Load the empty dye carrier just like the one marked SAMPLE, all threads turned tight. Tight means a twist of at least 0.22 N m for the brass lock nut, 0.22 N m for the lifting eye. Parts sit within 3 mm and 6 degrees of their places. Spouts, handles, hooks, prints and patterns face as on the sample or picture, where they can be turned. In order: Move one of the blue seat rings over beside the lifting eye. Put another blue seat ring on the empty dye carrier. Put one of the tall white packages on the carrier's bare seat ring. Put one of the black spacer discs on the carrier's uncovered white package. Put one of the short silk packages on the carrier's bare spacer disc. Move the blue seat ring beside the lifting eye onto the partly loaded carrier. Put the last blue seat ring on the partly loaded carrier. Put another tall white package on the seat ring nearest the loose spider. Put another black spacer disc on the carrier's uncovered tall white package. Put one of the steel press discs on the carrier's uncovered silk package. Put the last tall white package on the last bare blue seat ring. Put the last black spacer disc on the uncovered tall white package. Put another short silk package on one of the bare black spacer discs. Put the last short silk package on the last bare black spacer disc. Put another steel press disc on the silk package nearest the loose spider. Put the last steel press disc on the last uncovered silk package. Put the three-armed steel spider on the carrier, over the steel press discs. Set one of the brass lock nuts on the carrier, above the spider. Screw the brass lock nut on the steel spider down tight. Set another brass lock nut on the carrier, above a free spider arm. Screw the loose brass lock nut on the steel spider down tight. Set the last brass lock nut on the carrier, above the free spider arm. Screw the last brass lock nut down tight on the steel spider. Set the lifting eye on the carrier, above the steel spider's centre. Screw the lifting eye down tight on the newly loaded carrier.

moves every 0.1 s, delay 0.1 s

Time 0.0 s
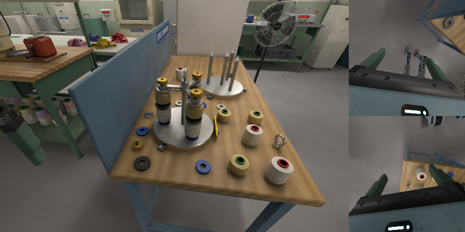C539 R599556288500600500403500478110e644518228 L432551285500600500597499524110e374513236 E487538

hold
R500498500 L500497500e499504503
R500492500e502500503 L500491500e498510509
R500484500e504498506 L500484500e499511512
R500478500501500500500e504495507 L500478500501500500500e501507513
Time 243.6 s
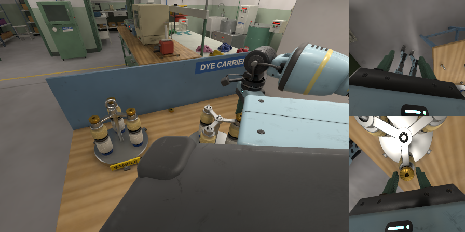C539 R563591365500600500491500600046e614538307 L403567203499600500510500599064e410533129 E434538

R500500500500446500500
R500500500500454500500e500506501
R500500500500468500460
R500501500500494500460
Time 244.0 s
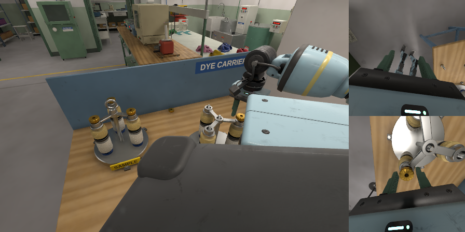C539 R563591365500600500424500565046e614541307 L403567203499600500510500599064e410533129 E434538

R500500500500519500460
R500500501500539500490e500498500
R500500500500551500490
R500500500500555500490e500495499
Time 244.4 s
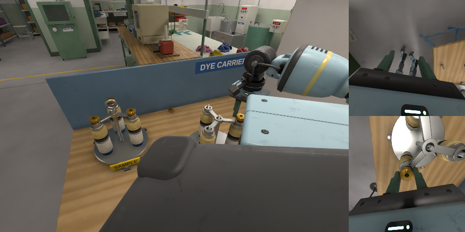C539 R563591365500600500437500578035e614540307 L403567203499600500510500599064e410533129 E434538

R500500500500556500500
R500500500500556500500e499494500
R500500500500556500500
R500500500500556500500e499494500
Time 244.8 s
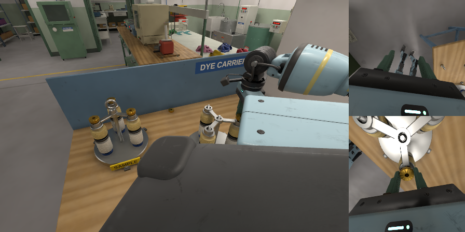C539 R563591365500600500514500599035e613537307 L403567203499600500510500599064e410533129 E434538

R500500500500556500500
R499501500500557500500e499493500
R499501500500557500500
R499501500500556500500e499493499
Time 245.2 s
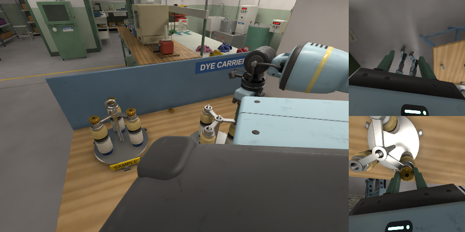C539 R563591365500600500583500556035e613534307 L403567203499600500510500599064e410533129 E434538

R499501499500556500500
R499501499500556500500e499492499
R499501499499556501500
R499501499499556501500e498492500
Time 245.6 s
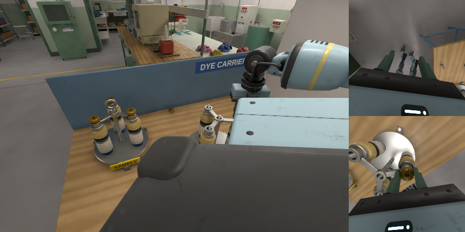C539 R563591365501600501597500476035e612530306 L403567203499600500510500599064e410533129 E434538

R499501499500556500500
R499501499500556500500e498491500
R499501499500556500500
R499501499500556501500e497490500
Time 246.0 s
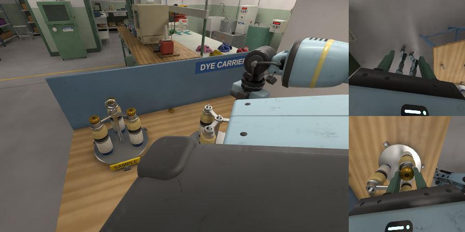C539 R563592365500600500539500408035e611525306 L403567203499600500510500599064e410533129 E434538

R499501500500554500500
R499501500499545500500e497492500
R499501500499534500500
R499501500500519501500
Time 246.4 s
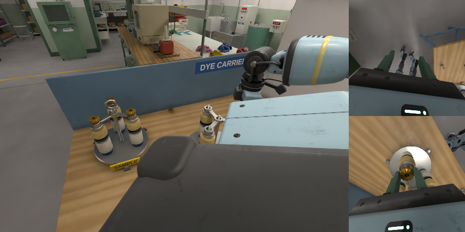C539 R563591365501600500474500403035e610521306 L403567203499600500510500599064e410533129 E434538

R499501500500507501500
hold
hold
R499501500500487500511
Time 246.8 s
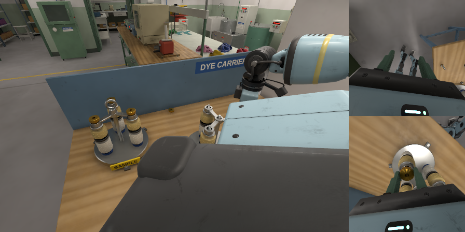C539 R563591365500600500458500409035e610520306 L403567203499600500510500599064e410533129 E434538

R499501500500472500500e503508501
R499501500500458500500
R500500500500449500500e504513501
R500500500500445500500
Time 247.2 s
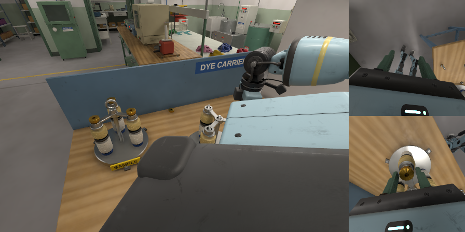C539 R563592365500600500493500400046e611523306 L403567203499600500510500599064e410533129 E434538

R500500500500444500500e503512500
R501500500500444500500
R501499500500444500500e503511500
R500499500501444500500
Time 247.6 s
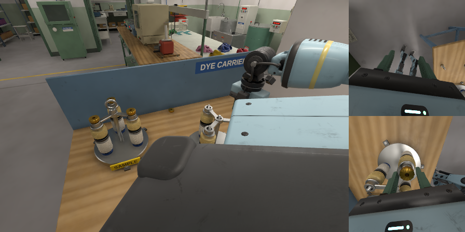C539 R563591365500600500575500434046e612528306 L403567203499600500510500599064e410533129 E434538

R500500500501444500500e502511501
R500500500500444500500
R500500500500444500500e501510501
R500500500500444500500
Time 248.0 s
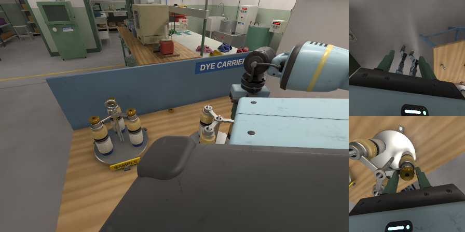C539 R563592365500600500600500501046e613532306 L403567203499600500510500599064e410533129 E434538

R500500500500444500500e501509501
R500500500500444500500
R500501500500444500500e501509501
R500500500500444500500
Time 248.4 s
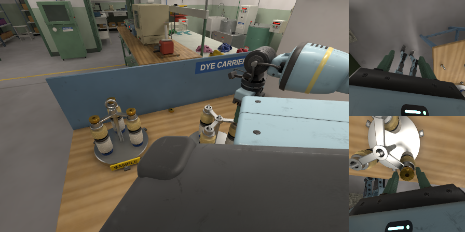C539 R563592365500600500559500581046e613536307 L403567203499600500510500599064e410533129 E434538

R500500500500444500500e501508501
R500500500500444500500
R500500500500444500500e501508500
R500500500500444500500
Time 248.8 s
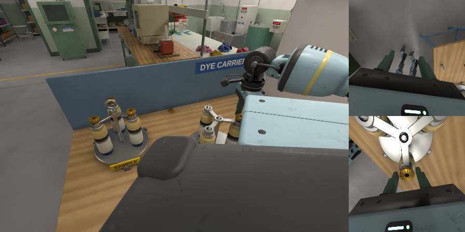C539 R563592365500600500491500600046e613538307 L403567203499600500510500599064e410533129 E434538

R500500500500446500500e500507501
R500500500500455500500
R500500500500468500460
R500500500500492500460
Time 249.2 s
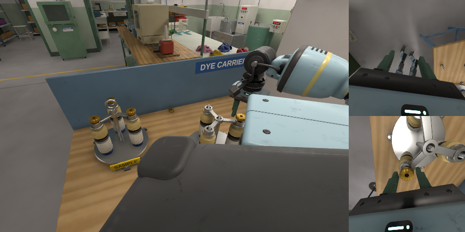C539 R563592365500600500424500565046e614541307 L403567203499600500510500599064e410533129 E434538

R500500500500516500460e500501500
R500500501500535500500
R500500501500546500500e500497500
R500500500500551500500
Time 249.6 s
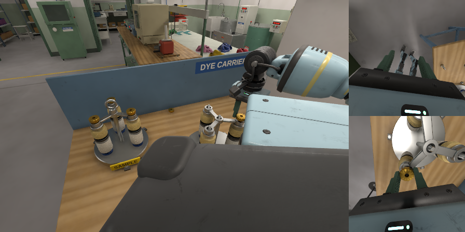C539 R563591365500600500434500575035e614540307 L403567203499600500510500599064e410533129 E434538

R500499500500551500500e500494499
R500499500500550500500
R500499500500551500500e500494499
R500499500500551500500
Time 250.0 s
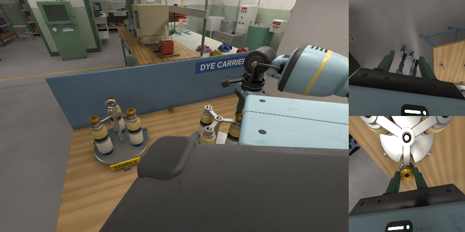C539 R563592365500600500503500600035e614538307 L403567203499600500510500599064e410533128 E434538

R500499500500550500500e499495499
R500499500500550500500
R500499500500551500500e499494500
R500499500500551500500
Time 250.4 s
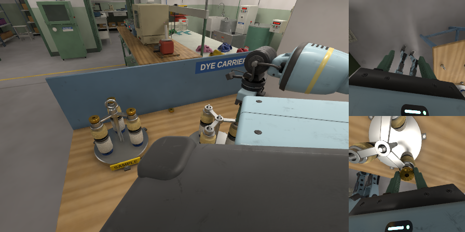C539 R563591365500600500570500571035e613535306 L403567202500600500510500599064e410533128 E434538

R499499500500550500500e499493500
R499499499500550500500
R499499499500551500500e499492499
R499499499499551500500
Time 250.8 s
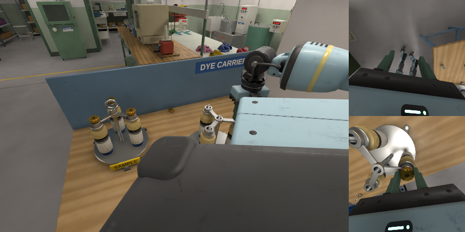C539 R563592365500600500600500504035e613532306 L403567203499600500510500599064e410533128 E434538

R499499499499549500500e499493500
R499499499500543500500
R499499499500536500500
R499499499500533500500e499494500
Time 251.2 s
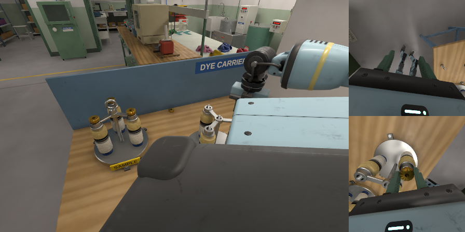C539 R563592365500600500579500439035e612529306 L403567203499600500510500599064e410533128 E434538

R499499499500532500500
R499499499500532500500
R499499500500532500500e498495500
R500500500499524500500
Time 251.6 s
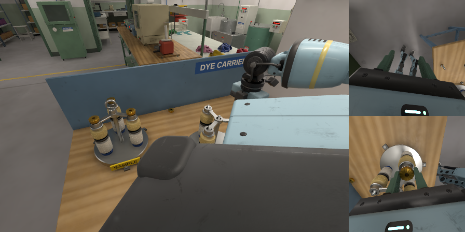C539 R563592365500600500542500409035e611526306 L403567203499600500510500599064e410533129 E434538

R500500500500516501500
R500500500500495500500
hold
R500500500
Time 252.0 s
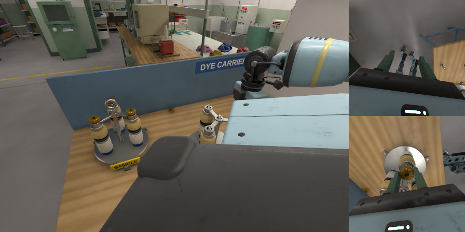C539 R563591365500600500525500403035e611525306 L403567203499600500510500599064e410533129 E434538

hold
hold
R500500500500511500500
R500499500500522500500e499497500
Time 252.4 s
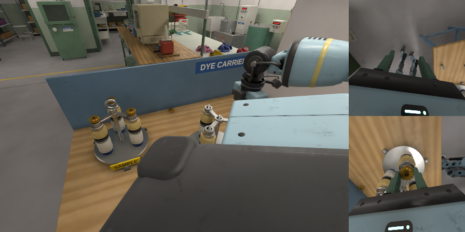C539 R563591365500600500524500403035e611524306 L403567203499600500510500599064e410533129 E434538

R500499500500525500500
R500499500500520500500
R500499500500512500500
R500500499500505500500
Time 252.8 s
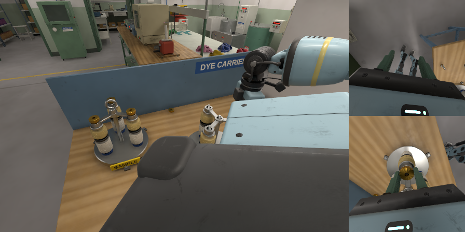C539 R563591365500600500498500400036e611523306 L403567203499600500510500599064e410533129 E434538

hold
hold
R501500499500501500515
hold
hold
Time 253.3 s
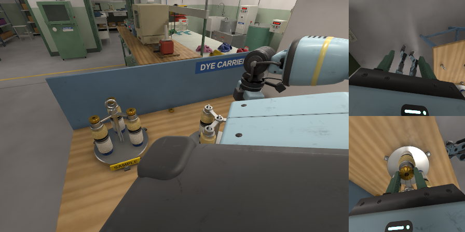C539 R563591365500600500497500400035e611523306 L403567203499600500510500599064e410533128 E434538

hold
hold
hold
R495492500
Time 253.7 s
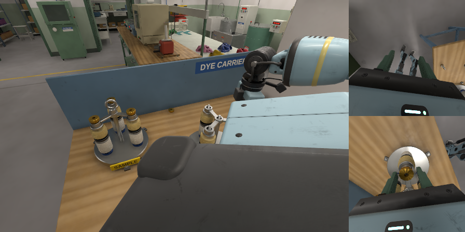C539 R563591365500600500496500400050e611523306 L403567203499600500510500599064e410533129 E434538

R492482501e498496504
R494469501e499496501
R499459500e502506500
R504460499e504517501 L500501500
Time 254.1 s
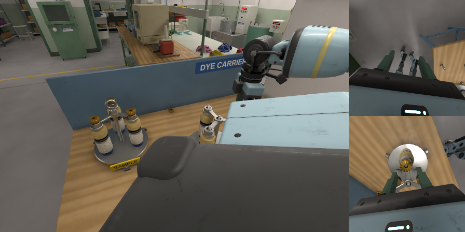C539 R561582365500600500496500400050e610521306 L403567203499600500510500599064e410533128 E434538

R506468500e503515502
R505483500e501506501
R503495500e500501500
R502501500500500499500
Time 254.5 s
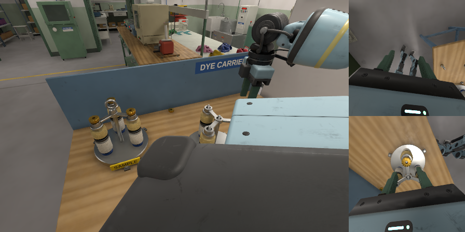C539 R562571365500600500496500400050e611526306 L403567203499600500510500599064e410533129 E434538

hold
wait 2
B501501500
B504504501
B509507502
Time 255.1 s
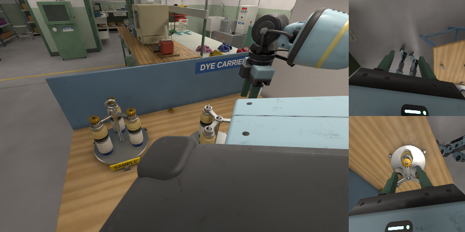C539 R563571365501600500496500400050e611526306 L403567203499600500510500599064e410533129 E434538

B514511503
B518516504
B522520505
B526523506
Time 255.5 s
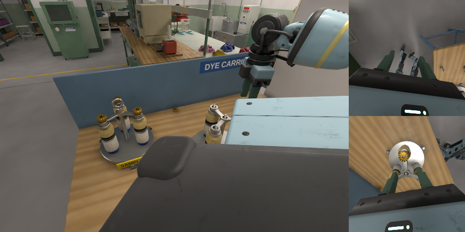C539 R563571365501600500496500400050e611526306 L403567203499600500510500599064e410533128 E434538

B530526507
B533529507
B536531508
B538533509
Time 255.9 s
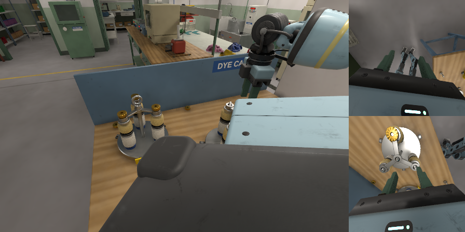C539 R563571365501600500496500400050e611526306 L403567203499600500510500599064e410533128 E434538

B540535509
B542537509
B544539510
B545539510
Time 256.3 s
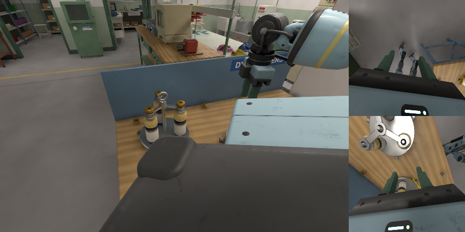C539 R563571365501600500496500400050e611526306 L403567203499600500510500599064e410533128 E434538

B545539510
B544539510
B544539510
B543538510
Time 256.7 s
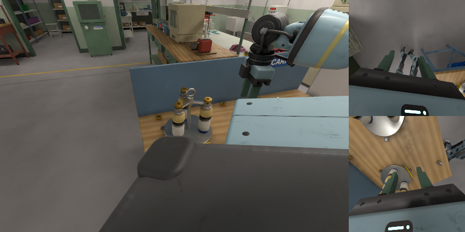C539 R563571365501600500496500400050e612526306 L403567203499600500510500599064e410533128 E434538

B541536509
B539534509
B537532508
B534530508
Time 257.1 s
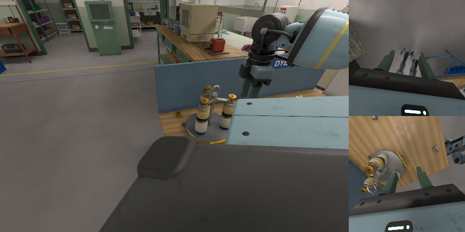C539 R563571365501600500496500400050e612526306 L403567203500600500510500599064e410533129 E434538

B530527507
B527523506
B523520505
B519517504
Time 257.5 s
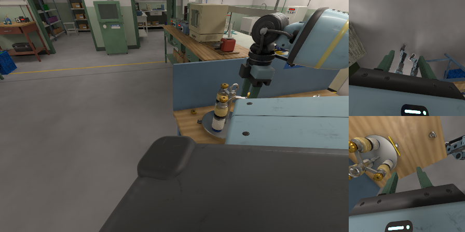C539 R563571365501600500496500400050e612526306 L403567203500600500510500599064e410533129 E434538

B515513503
B510509502
B505505502
hold
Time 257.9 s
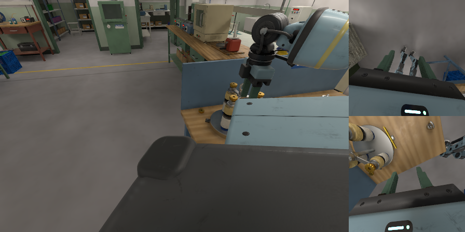C539 R563571365501600500496500400050e612526306 L403567203500600500510500599064e410533129 E434538

hold
hold
hold
hold
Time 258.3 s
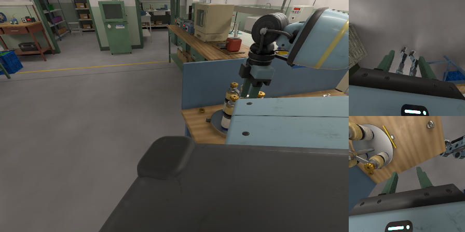C539 R563571365501600500496500400050e611526306 L403567203499600500510500599064e410533129 E434538

R498500508
R496500519
R492501532500497498500
R490502542500494495500
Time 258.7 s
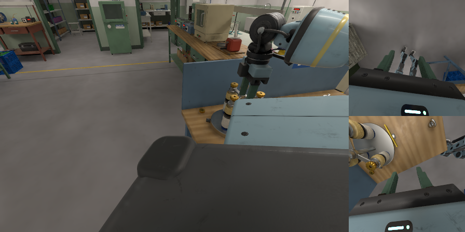C539 R562571369501600500496500400050e610526310 L403567203499600500510500599064e410533129 E434538

R489504547500491492500e476498546
R489507549501489490500e472501546
R490510550502487489500e470503543
R491514550502486489500e469506540
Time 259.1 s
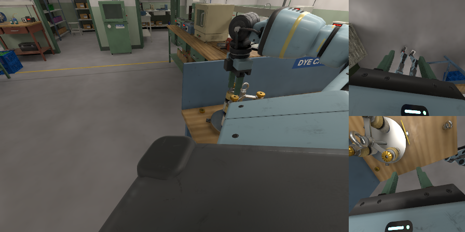C539 R558572388511599501508500400050e600524328 L403567203499600500510500599064e410533129 E434538

R491518549503487489500
R491523547504487489500
R491527544504486489500
R492530542505486489500
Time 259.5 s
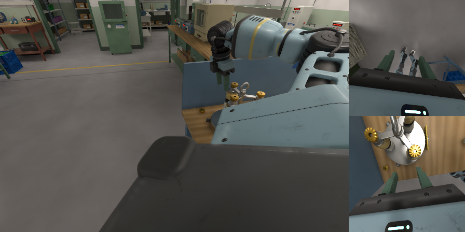C539 R554580408526596507527500404050e587528344 L403567203499600500510500599064e410533129 E434538

R492534541506486489500
R493536539506486490500
R493538536506486490500
R493539534507487490500
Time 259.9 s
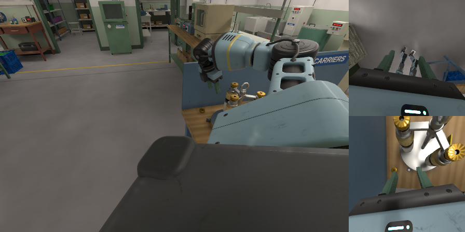C539 R551594426538590519546500411050e575535354 L403567203499600500510500599064e410533129 E434538

R493541532507486491500
R494542530507487491500
R495542527506489493500
R495540522505492496500
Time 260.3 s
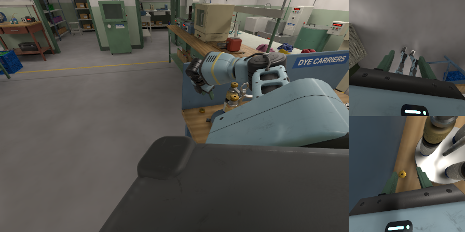C539 R548614441546581537564499423050e563548360 L403567203499600500510500599064e410533129 E434538

R497531514
R498522506
R500511502
hold
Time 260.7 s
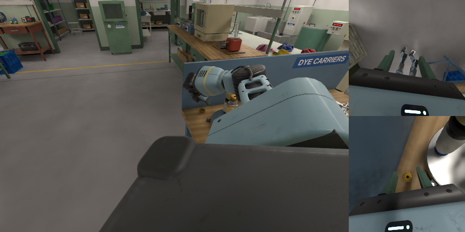C539 R547626446546579541567500426050e558555362 L403567203499600500510500599064e410533129 E434538

hold
hold
hold
R498509501
R497519502
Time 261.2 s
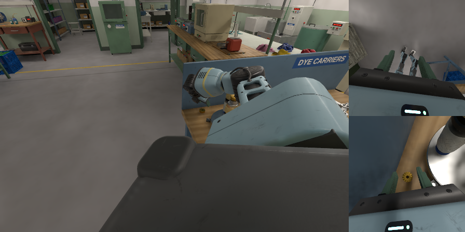C539 R547626446545579542567500426050e558555362 L403567203499600500510500599064e410533129 E434538

R497527502
R498528502
R498523501
R499515501
